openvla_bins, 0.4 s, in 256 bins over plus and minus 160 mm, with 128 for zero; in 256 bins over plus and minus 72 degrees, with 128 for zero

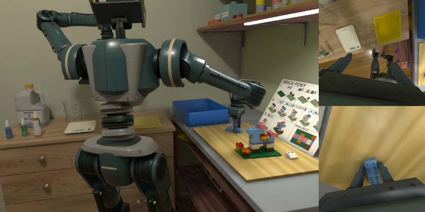R 406 119 1337, 4 98 22, -57 20 -80, 40. L -279 -253 1424, 4 97 23, 95 3 -32, 110. Base. Camera 465, -4 -97 -23

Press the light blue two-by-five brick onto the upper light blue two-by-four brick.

128 131 129 128 128 128 94 128 128 128 128 128 128 255 128 128 128
